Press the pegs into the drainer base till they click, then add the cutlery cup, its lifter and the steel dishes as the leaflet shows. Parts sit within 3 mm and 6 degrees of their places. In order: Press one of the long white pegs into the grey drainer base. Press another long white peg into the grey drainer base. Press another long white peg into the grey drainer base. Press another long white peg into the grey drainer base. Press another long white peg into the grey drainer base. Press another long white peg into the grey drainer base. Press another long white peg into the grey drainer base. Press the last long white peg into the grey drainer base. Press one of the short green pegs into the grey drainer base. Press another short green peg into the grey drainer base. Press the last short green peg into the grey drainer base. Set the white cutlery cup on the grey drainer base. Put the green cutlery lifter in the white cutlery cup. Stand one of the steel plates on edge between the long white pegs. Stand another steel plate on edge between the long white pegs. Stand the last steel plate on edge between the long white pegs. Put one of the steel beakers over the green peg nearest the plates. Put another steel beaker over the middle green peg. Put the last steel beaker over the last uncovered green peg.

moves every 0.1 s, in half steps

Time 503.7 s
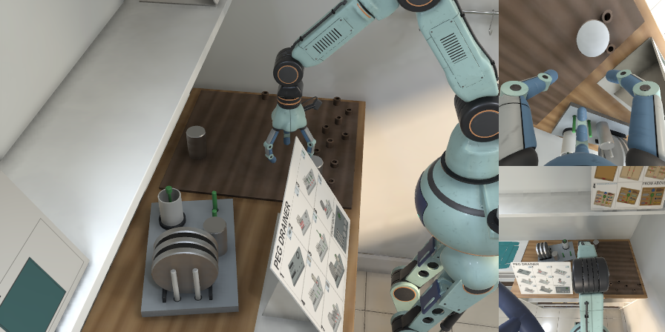C540 R522753568502600497505497400083t500451647i542525647m457525646e586634563

R579520523505498503500
R560520516
R535518509503498500500
R515514505
hold
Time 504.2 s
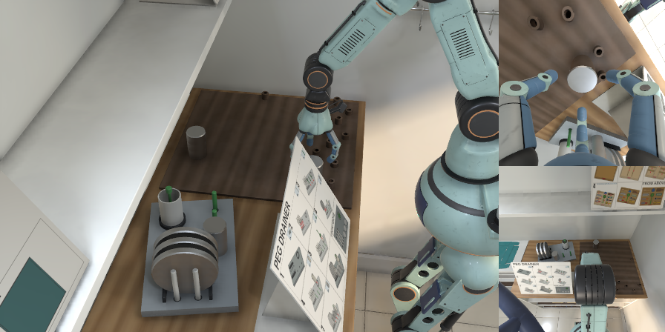C540 R535758572499600500507500400083t500451647i542525647m457525646e593631564

hold
hold
R501514499t500505500i496497500m504497500
R503526500
R501532501t500501500i500499500m501500500
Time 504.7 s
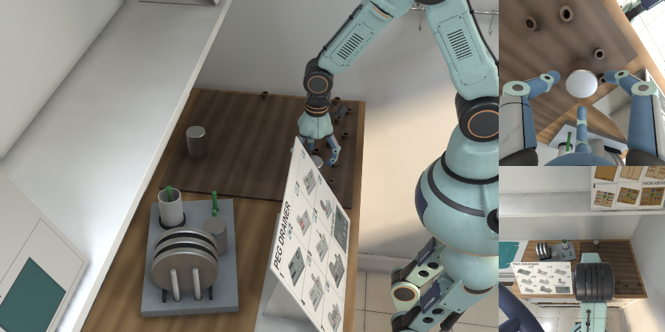C540 R536762572500600500507500400075t500455647i540523647m460523647e591632564

R500532500t500507499i491495499m509495499
R501526499t500501500i499500500m501500500
R501520499t500507499i491495498m509495499
R500512500t500498500i502501500m498501500
hold
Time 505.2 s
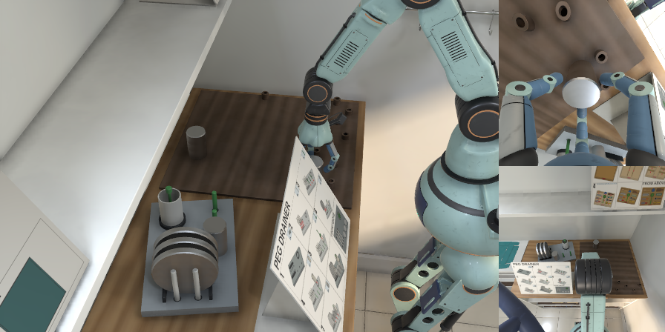C540 R536768572500600500507500400065t500458646i535520646m465520646e586634565

hold
hold
Rt500506500i495497500m505497500
Rt500503500i496498500m503498500
Rt500513498i484491496m516491497
Rt500505500i496498500m504498500
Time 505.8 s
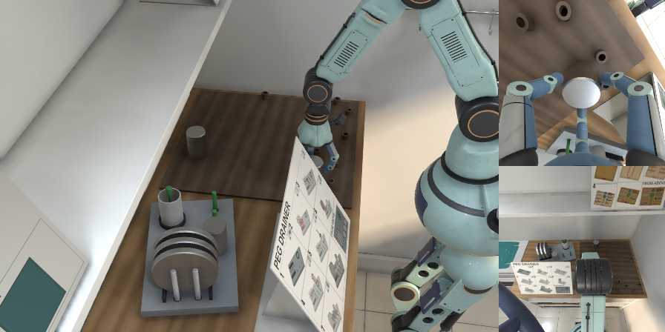C540 R536768572500600500507500400060t500461646i532518646m468519646e586634565

Ri496498501m503498501
Rt500505499i493496499m507496499
Rt500518494i477487490m523487490
R500500500t500528489i466480480m534480481
Rt500525490i469482482m531482483
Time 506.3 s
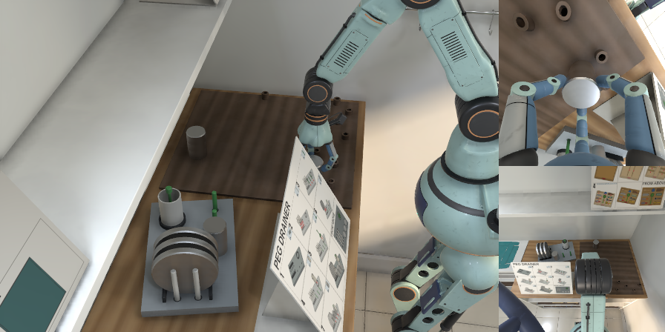C540 R536768572500600500507500400050t500466646i528516646m472516645e586634565

Rt500523491i471483485m528484486
Rt500521492i474485487m526486487
Rt500520493i475485488m524487489
Rt500519494i476486489
R500496500t500518494i477486490m523488490
R493484498i478486490m522488490
R485472495t500517494
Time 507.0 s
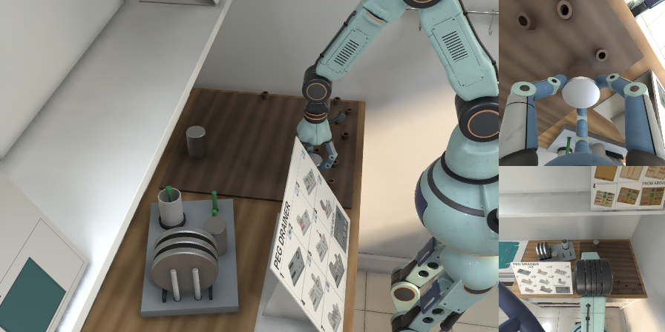C540 R535765572500600500507500400050t500466646i528516646m472516645e587634565

R467466490499500499500m521489491
R444464483
R425464476497500497500
R412464471
R410466468496500498500
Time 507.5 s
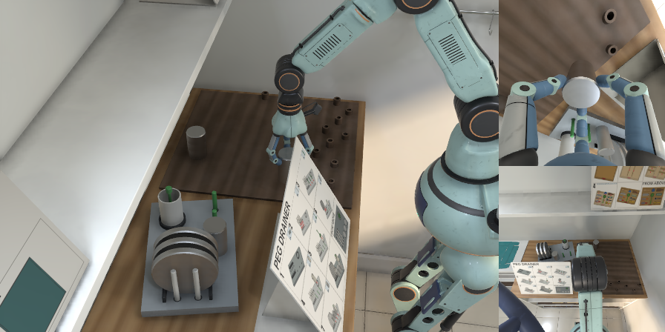C540 R517755566502600499507498400050t500466646i528516646m472516645e583636562

R413468463
R415468456497500500500
R416470449
R418474442
R424478436501500501500
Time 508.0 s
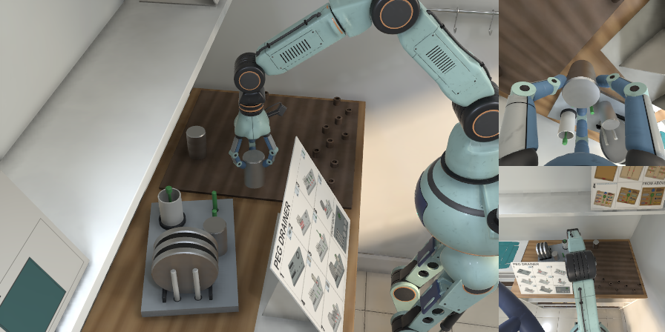C540 R494747552503600497507497400050t500466646i528516646m472516645e571645558

R429480429503500503500
R432482427501500504500
R435486424501500504500
R439490426
R450494435501500501500
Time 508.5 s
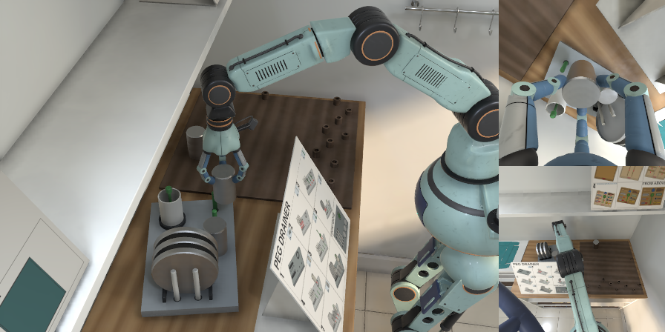C540 R476743532501600499507499400050t500466646i528516646m472516645e559659548

R459496448
R473504467500500503500
R487510482
hold
R499502499
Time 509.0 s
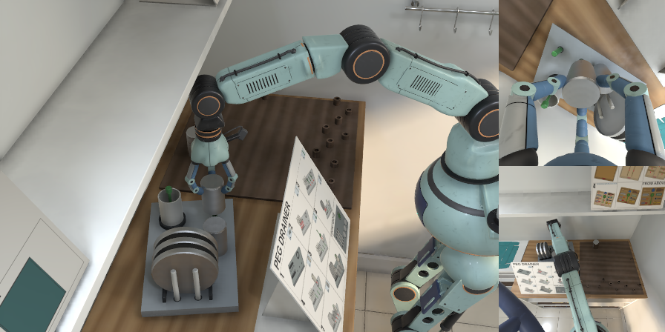C540 R471744525500600500507500400050t500466646i528516646m472516645e555667543

hold
hold
R501512501501500501500
R501528501504500502500
R500544500
R500554500
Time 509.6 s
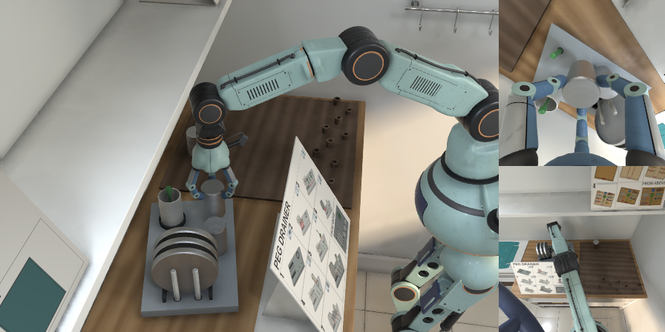C540 R471750526499600502507502400050t500466646i528516646m472516645e554668542

R501556501
R501552501
R500538500
R500526500
R500518500
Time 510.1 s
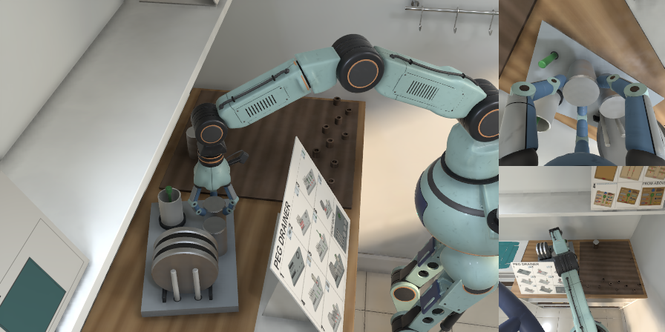C540 R471762526499600502507502400050t500465646i528517646m473516645e552672542

R500514500t500518494i478484489m522488491
R500510500
Rt500520494i477483489m523488490
R501510499
hold
Rt500516495i482487492m518491493
R501506499t500506498i494495498m506497498
R501504499t500499500i501501500m499501500
R500502500t500497500i503502500m497502500
